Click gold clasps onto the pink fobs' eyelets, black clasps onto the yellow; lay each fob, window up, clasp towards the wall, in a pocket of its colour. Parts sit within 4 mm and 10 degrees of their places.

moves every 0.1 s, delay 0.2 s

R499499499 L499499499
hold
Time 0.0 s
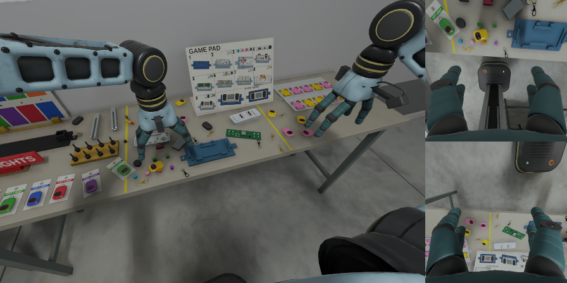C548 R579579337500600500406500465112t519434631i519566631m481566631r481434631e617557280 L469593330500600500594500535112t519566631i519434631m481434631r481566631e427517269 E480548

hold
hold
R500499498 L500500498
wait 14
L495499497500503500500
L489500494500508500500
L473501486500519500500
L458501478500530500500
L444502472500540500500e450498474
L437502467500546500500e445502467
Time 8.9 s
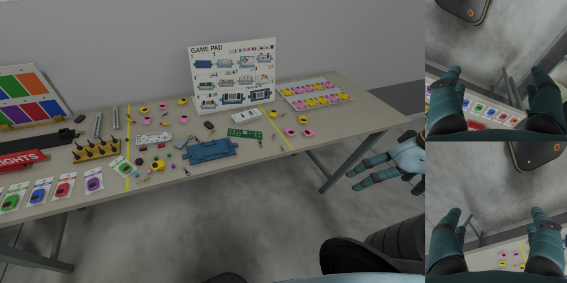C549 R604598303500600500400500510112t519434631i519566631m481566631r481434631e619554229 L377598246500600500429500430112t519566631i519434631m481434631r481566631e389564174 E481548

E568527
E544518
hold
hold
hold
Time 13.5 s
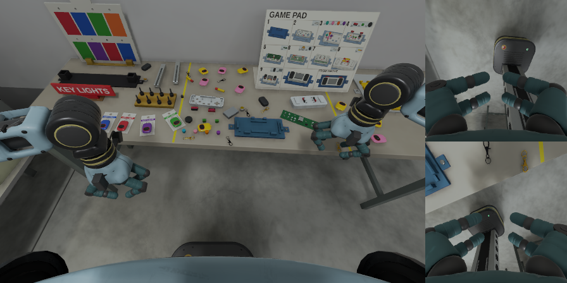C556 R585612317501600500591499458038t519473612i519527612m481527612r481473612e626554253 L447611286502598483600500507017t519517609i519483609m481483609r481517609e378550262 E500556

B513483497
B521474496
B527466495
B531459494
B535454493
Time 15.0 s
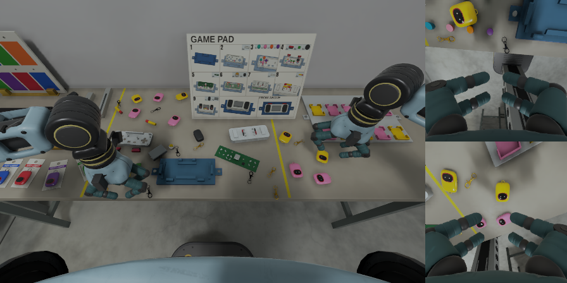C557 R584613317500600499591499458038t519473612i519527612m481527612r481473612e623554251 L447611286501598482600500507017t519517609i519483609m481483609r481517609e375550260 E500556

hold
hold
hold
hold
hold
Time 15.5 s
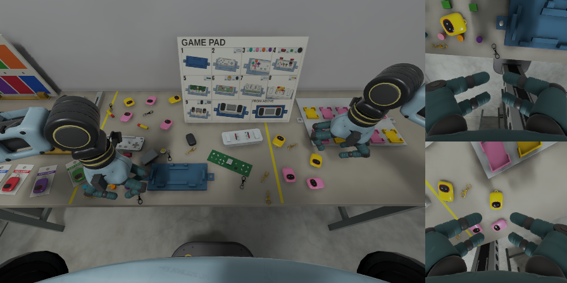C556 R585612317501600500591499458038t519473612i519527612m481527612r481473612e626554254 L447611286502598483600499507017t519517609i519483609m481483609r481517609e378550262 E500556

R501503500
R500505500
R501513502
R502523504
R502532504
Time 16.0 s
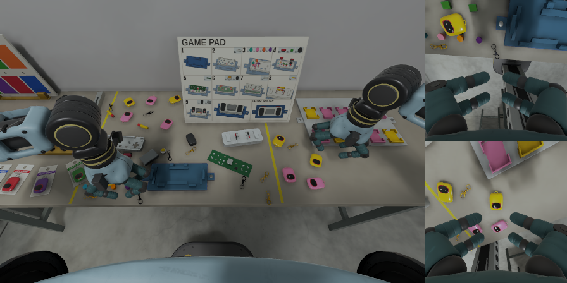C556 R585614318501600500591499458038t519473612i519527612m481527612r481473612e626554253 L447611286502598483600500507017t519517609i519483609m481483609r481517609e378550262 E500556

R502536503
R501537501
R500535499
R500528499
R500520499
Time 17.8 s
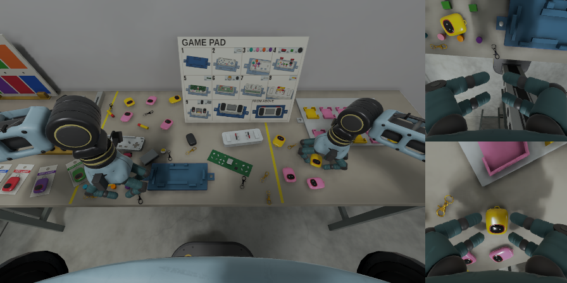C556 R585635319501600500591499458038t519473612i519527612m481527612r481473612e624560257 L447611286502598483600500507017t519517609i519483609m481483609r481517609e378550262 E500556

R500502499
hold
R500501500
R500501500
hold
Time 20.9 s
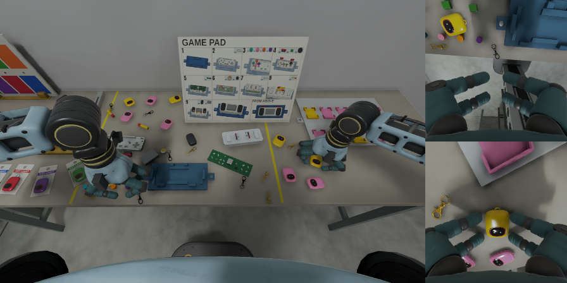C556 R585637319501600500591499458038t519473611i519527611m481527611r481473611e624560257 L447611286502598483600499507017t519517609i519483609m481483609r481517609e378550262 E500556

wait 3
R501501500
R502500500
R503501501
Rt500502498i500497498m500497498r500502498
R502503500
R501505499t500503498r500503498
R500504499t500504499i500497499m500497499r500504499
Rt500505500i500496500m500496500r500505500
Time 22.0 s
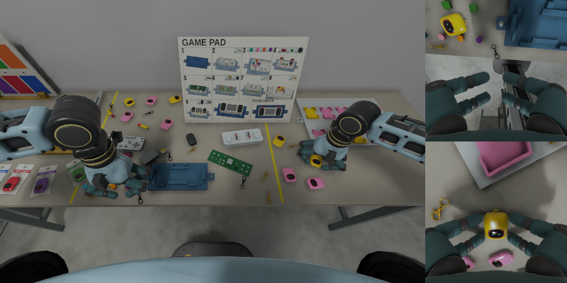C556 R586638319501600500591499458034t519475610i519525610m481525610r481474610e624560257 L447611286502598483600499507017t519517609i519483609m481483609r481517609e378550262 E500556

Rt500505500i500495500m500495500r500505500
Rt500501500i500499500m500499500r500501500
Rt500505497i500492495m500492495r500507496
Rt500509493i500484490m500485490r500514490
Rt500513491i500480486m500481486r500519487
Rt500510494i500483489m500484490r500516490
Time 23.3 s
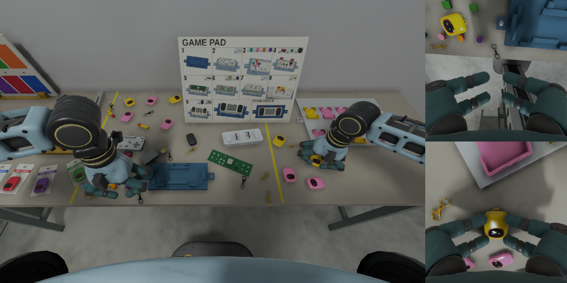C556 R586638320501600500591499458022t519481607i519519607m481518606r481481607e624561257 L447611286502598483600499507017t519517609i519483609m481483609r481517609e378550263 E500556

Rt500509494i500486491m500487491r500514490 L498519510
L497528506500502501500
Ri500485490m500486490r500515489 L497535498
L497538494
L498539493
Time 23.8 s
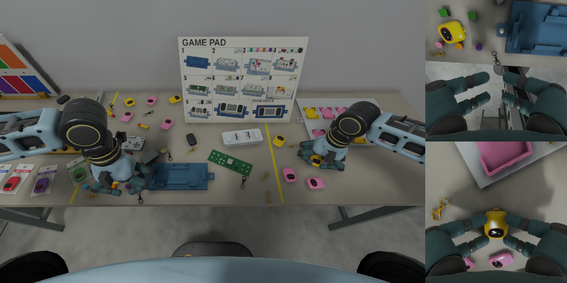C556 R586638320501600501591499458022t519481607i519519607m481518606r481481607e624561257 L447617290501598482600500506017t519517609i519483609m481483609r481517609e379551265 E500556

L499537495
L500533497
L501526498
L501516499
hold
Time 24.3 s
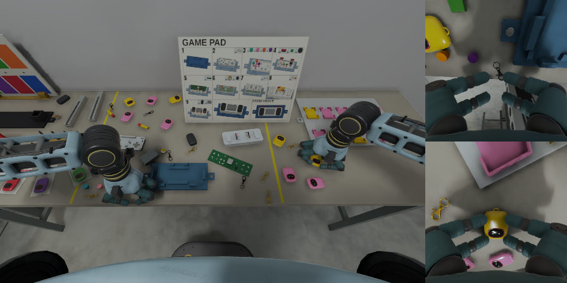C556 R586638320501600501591499458022t519481607i519519607m481518606r481481607e624561257 L446633288501598482600500505017t519517609i519483609m481483609r481517609e380557266 E500556

L500503499
hold
Li500500501
Lt500496501i500504501m500505500r500495500
R500504499
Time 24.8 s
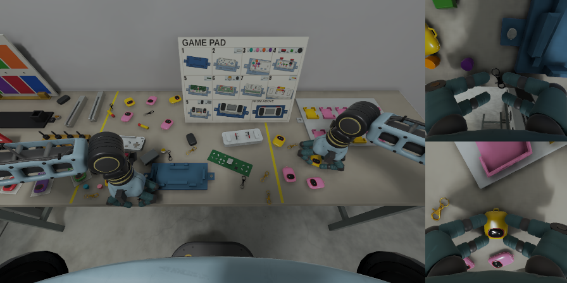C556 R586638320501600501591499458022t519481607i519519607m481518606r481481607e624561258 L446637288501599483600500505017t519516608i519483608m481483609r481517609e380558267 E500556

Lt500496501i500504501m500505500r500495500
Lt500496501i500504501m500505500r500495500
Lt500496501i500504501m500505500r500495500
Lt500496501i500504501m500505500r500495500
Lt500496501i500504501m500505500r500495500
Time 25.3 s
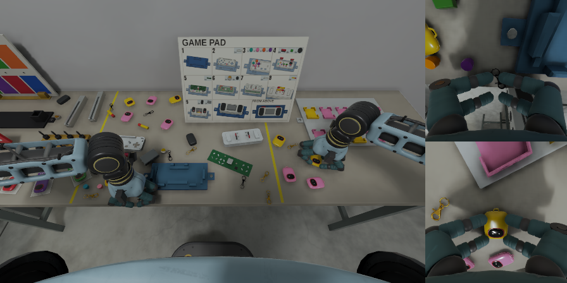C556 R586638320501600501591500458022t519481607i519519607m481518606r481481607e624561258 L446637288501599483600500505003t519509608i519490608m481490609r481510609e380558267 E500556

Lt500496501i500504501m500504500r500496500
Li500504501
Lt500501500i500501500m500501499r500499499
Lt500498499i500504498m500504497r500496497
hold
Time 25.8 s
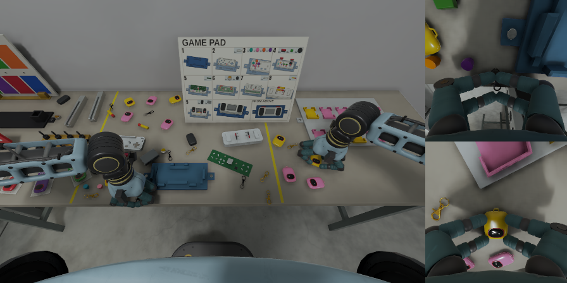C556 R586638320501600501591500458022t519481607i519519607m481518606r481481607e624561258 L446637288501599483600500505000t519506609i519492609m481493610r481507610e380558267 E500556

hold
hold
Ri500485491r500515488
hold
hold
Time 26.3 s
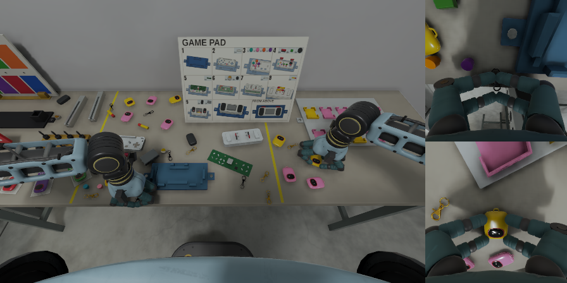C556 R586638320501600501591500458022t519481607i519519607m481518606r481481607e624561258 L446637288501599483600500505000t519506609i519492608m481494609r481506609e380558267 E500556

L500501500
L500498499
R500503499 L500493499
R500501499 L501479500499501499500
R500498499 L504465501500502497500e497485495
R500489499 L513454506500506492500e497484496
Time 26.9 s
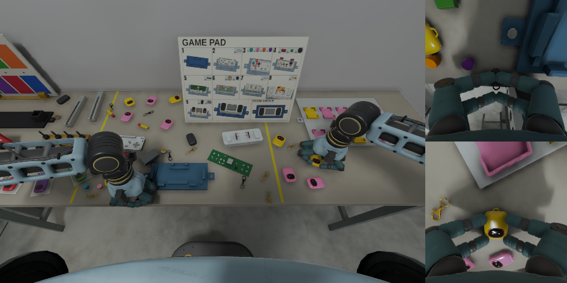C556 R586638320501600500591499458022t519481607i519519607m481518606r481481607e624560257 L446636287501598483600500505000t519506609i519492609m481494609r481506609e380557266 E500556

R500478499 L523450511499510485500e499485500
R496463499500496501500 L535455517499515477500
R491453499501489503500 L544465521500519470500
R481448500503475505500 L550478524501521465500
R471450499505462507500 L553489526503521463500
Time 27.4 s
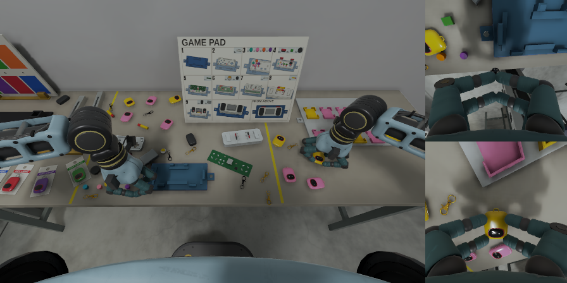C556 R585631319501600500591499459022t519481607i519519607m481518607r481481607e624559256 L453619291513597481599485495000t519506609i519492609m481494609r481506609e379552265 E500556

R463462499508453509500 L553496526506520463500
R459475499510447510500 L551500525508518464500
R457488499513445509500 L542501521508514470500
R457495499515444508500 L532501516507509477500
R456499499518445508500 L519500509505505485500
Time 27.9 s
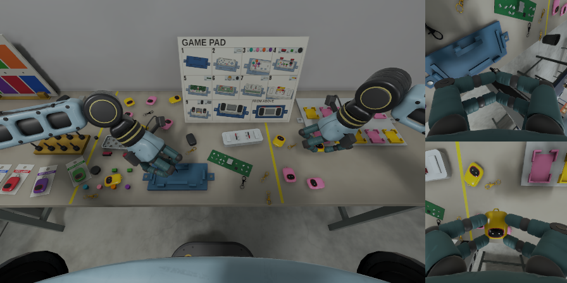C556 R573613319489599506599510511022t519481607i519519607m481518607r481481607e625556255 L475613301552581475574442466000t519506609i519492609m481494609r481506609e384556273 E500556

R456500499520446507500 L509500504
R456500499522446506500e497502508
R456500499524447505500 Le501497502
R456500499526448504500
R456500499528449503500
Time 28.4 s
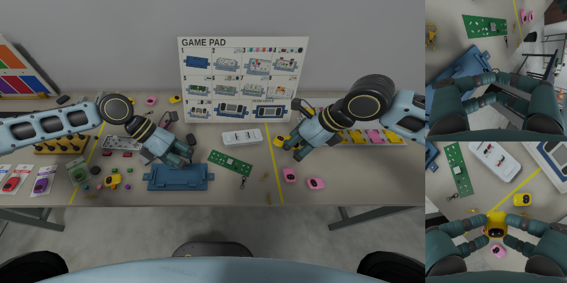C556 R553612320469594515551503586022t519481607i519519607m481518607r481481607e624557258 L484613305567570474556430456000t519506609i519492609m481494609r481506609e386560276 E500556

R456500499530450502500
R456501499532451501500
R456501499534452500500r500516487
R455501499535454500500
R454500499536456499500 L503500498
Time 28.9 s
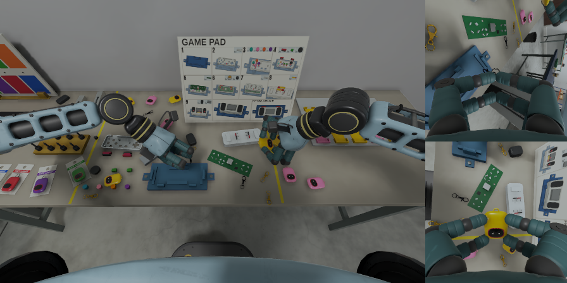C556 R534612320452584524481464591022t519481607i519519607m481518607r481481607e622561263 L484613305567570474556430456000t519506609i519492609m481494609r481506609e386559276 E500556

R453500499535460498500 L507500497
R451500499529468498500 L515501495
R451500500522478499500 L523501493
R456500500513487500500 L529501492
R463500500 L529500494
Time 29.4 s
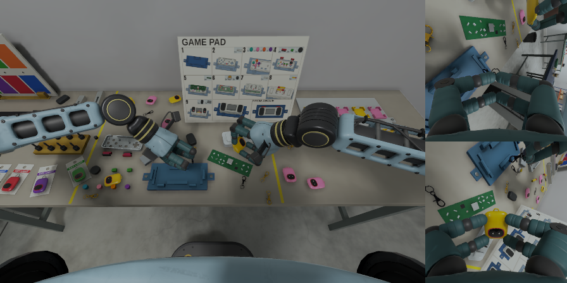C556 R514612321438573529439432541022t519481607i519519607m481518607r481482607e615567272 L487613305567570474556430456000t519506609i519492609m481494609r481506609e388560278 E500556

R475500500e483506518 L523499498
R486500500 L515498503
R494499499 L508498504
L503498503
L501499501
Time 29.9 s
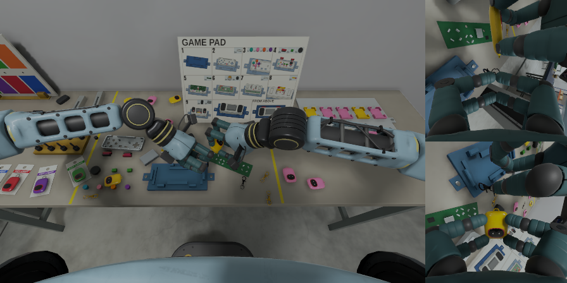C557 R502612321436571530436429530022t519481607i519519607m481518607r481482607e609570279 L497614303567570474556430456000t519506609i519492609m481494609r481506609e393561283 E500556

R500500499
hold
hold
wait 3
L499498500498502501500
L498496500496505502500
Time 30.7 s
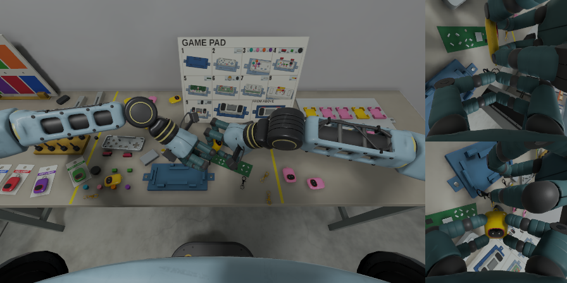C557 R501612321436571530436429530022t519481607i519519607m481518607r481482607e609570279 L498614304567570474556430456000t519506609i519492609m481494609r481506609e394561284 E500556

L497495502493508504500
L498494503491510505500
L499495504492509504500
L501496504
L502498504
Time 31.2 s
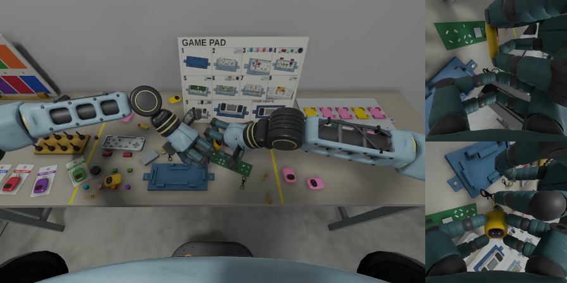C557 R501612321436571530436429530022t519481607i519519607m481518607r481482607e609570279 L497612305561570462555429457000t519506609i519492609m481494609r481506609e397561287 E500556

L502499503
L501499502
hold
hold
hold
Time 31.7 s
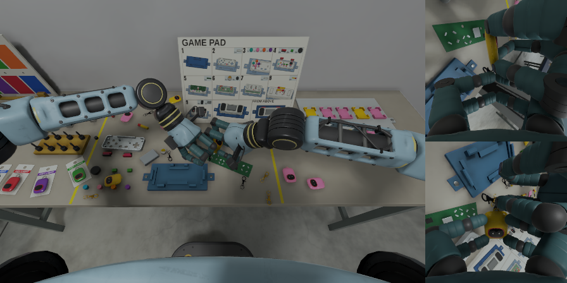C557 R502612321436571530436429530022t519481607i519519607m481518607r481482607e609570279 L497611307558570458555428457000t519506609i519492609m481494609r481506609e400561290 E500556

hold
hold
hold
hold
L500499500499500500500t500497498i500505497m500505497r500495497
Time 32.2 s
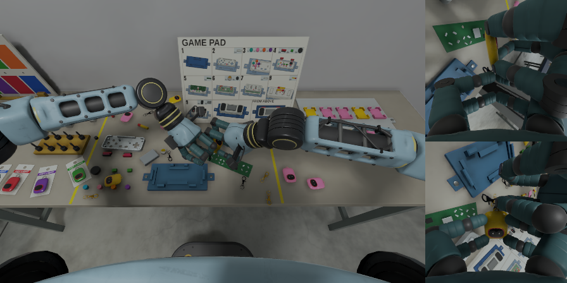C557 R502612321436571530436429530022t519481607i519519607m481518607r481482607e609570279 L497611307559570458555428457000t519506610i519492609m481494609r481506609e400561290 E500556

L501498500498500501500t500495496i500507495m500507495r500493495
L501498500497500502500i500508494m500509494r500491494
L502497500496500502500
L502497502496499502500t500495496
Rt500508495i500485491m500485489r500516486 L502498503496499502500
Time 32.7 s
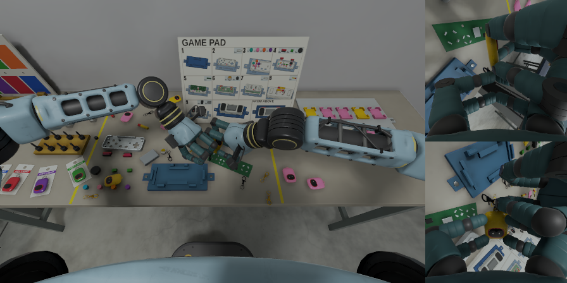C557 R502612321436571530436429530022t519481607i519519607m481518607r481482607e609570279 L497611307557569456556428459000t519506609i519492609m481495609r481505609e402561291 E500556

L502498504
hold
hold
hold
L501499501
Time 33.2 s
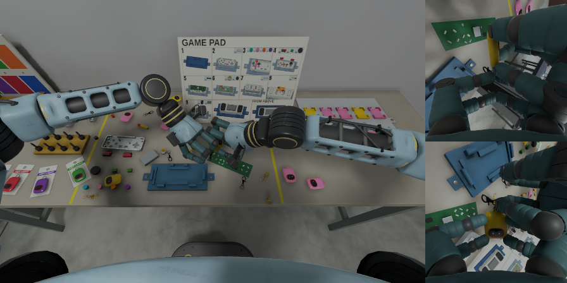C557 R502612322436571530437429531022t519481607i519519607m481518607r481482607e609570279 L498611307557569454557427462000t519506609i519492609m481495609r481505609e403561291 E500556

L500499500
L499499498
L498499496m500508494r500492494
Lt500498497i500504496m500504496r500496496
L499499497t500505499i500497498m500495499r500505499
Lt500510500i500492500m500490500r500510500
Lt500511500i500491500m500490500r500510500
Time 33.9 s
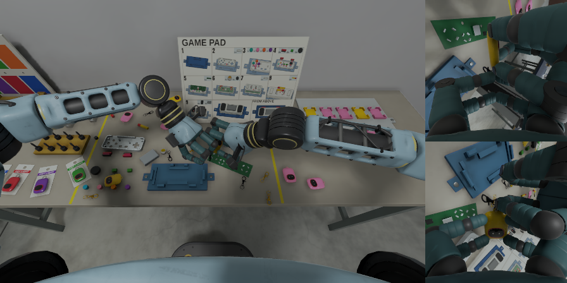C557 R501612321436570530437429531022t519481607i519519607m481518607r481482607e609570279 L497611307557569455557427462000t519506609i519492609m481495609r481505609e402561291 E500556

Lt500509501i500492501
Lt500506500i500496500
Li500499500
L500499499
R500500500 L499499496
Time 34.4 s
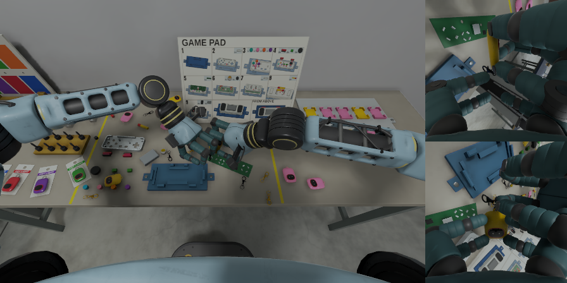C557 R501612321436570530437429531022t519481607i519519607m481518607r481482606e609570279 L497611306557568454557427462019t519518609i519483609m481484609r481516609e402561291 E500556

R500500501 L497499493t500499500
R502500503 L494499489
R506499505 L491499487t500497500
R516499505 L483499489500501500500
R526499504499502500500 L476500493502502499500
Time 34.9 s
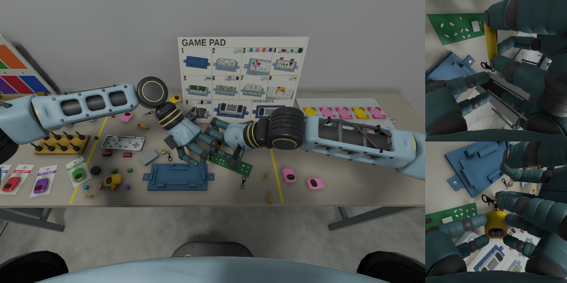C557 R502612321436571530436429530022t519481607i519519607m481518607r481482606e609570279 L496611305557568454557427462020t519519609i519483609m481484609r481516609e401561290 E500556

R541499504493507500500 L473500500507508498500
R553499506486515500500 L476499506513515495500
R565499510477525500500 L485499513522525492500e501495502
R572499513469533500500 L494499518528534490500
R576499515465540500500 L500499521532541489500
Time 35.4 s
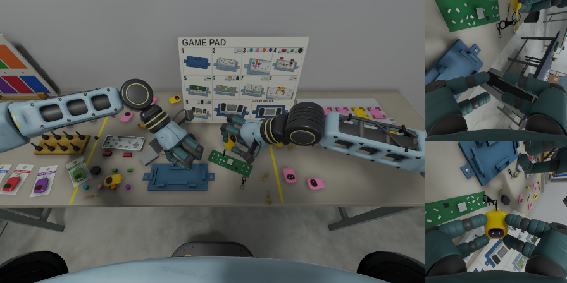C557 R515612324438573530439431540022t519481607i519519607m481518607r481482606e616566271 L487611303555570455552429453018t519517609i519483609m481484609r481516609e395561285 E500556

R578498516465543500500 L503499522532544489500
R579499516467546499500 L503499522531546489500
R579498516468547498500e507487487 L503499522530547490500
R579499516470549496500e504488493 L503501522529548491500
R579498516472550495500 L503505521527549491500
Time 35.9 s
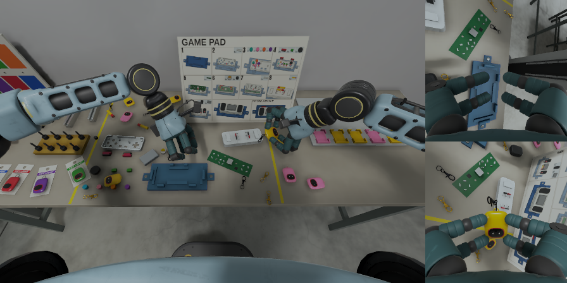C557 R550612331454586522484468593022t519481607i519519607m481518607r481482606e623558259 L486610313541582461494459409018t519517609i519483609m481484609r481516609e402559291 E500556

R579499516474551494500 L503515520524548493500e522501513
R579499515476552493500 L503526519520545494500e523505512
R579499515479553491500 L501533514515534496500
R578499516481554490500 L500533508509522498500
R578499516483555489500 L499524503505511499500
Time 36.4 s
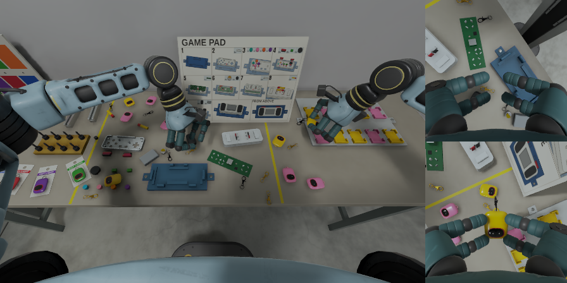C557 R584612338473596512553504585022t519481607i519519607m481518607r481482606e623556259 L487617322526591468431495428018t519517609i519483609m481484609r481516609e410561296 E500556

R577499516485554488500 L499515501
R571502514489550488500
R561505512492543489500
R542508508495531491500
R524509504497518494500
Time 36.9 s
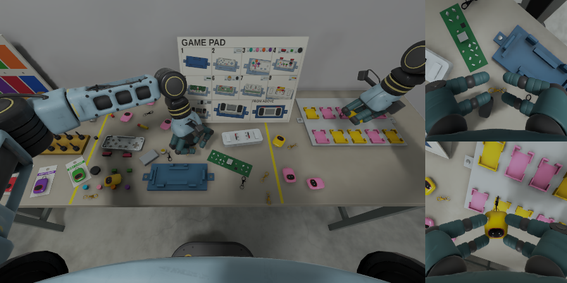C557 R614612344491600503596507529022t519481607i519519608m481518607r481482606e621556265 L487625324523593470421500438018t519517609i519483609m481484609r481516609e412564296 E500556

R510507501499508496500
R503504500
hold
hold
hold
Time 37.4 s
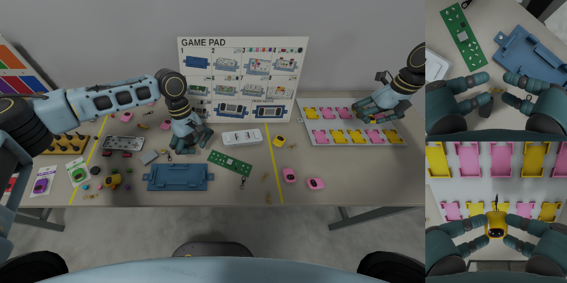C557 R626616346499600500600501501022t519481607i519519608m481518607r481482606e618557270 L487625324523593470422500438018t519517609i519483609m481484609r481516609e412564296 E500556

hold
R499499499
hold
hold
Rt500508496i500485490
hold
R498499499 L498500498
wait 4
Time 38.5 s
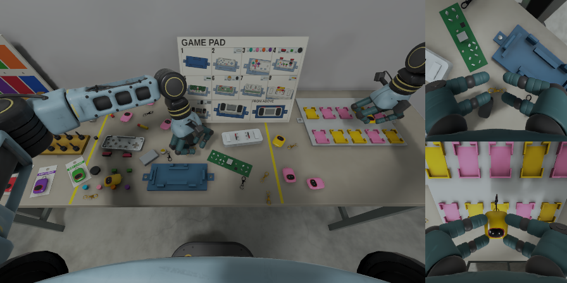C557 R626616346500600500600500501022t519481607i519519608m481518607r481482607e618557270 L487625324523593470422500438018t519517609i519483609m481484609r481516609e412564296 E500556

R499501499
R501505500
R503514501
R505522502
R504526501
R503525500
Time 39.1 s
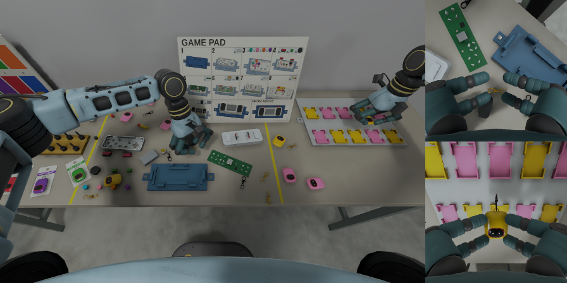C557 R627619347500600500600500501022t519481607i519519608m481518607r481482607e618558271 L487625324523593470422500438018t519517609i519483609m481484609r481516609e412564296 E500556

R501520495e499504501
R500515490e503502495 L499499499
R500511487e506499491
R499510486e506501490
R499511488
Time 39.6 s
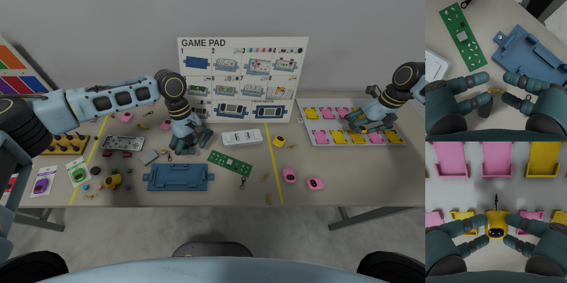C557 R628629345500600500600500501022t519481607i519519607m481518607r481482607e618561270 L487625324523593470422500438018t519517609i519483609m481484609r481516609e412564296 E500556

R499511493
R500509495
R499506497
R499503498
R499502499
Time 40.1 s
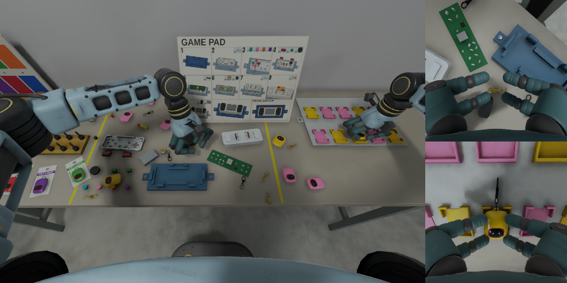C557 R628633342500600500600500501022t519481607i519519608m481518607r481482607e619561268 L487625324523593470422500438018t519517609i519483609m481484609r481516609e412563296 E500556

hold
hold
hold
hold
R499498499t500505498i500490494m500490493r500511492
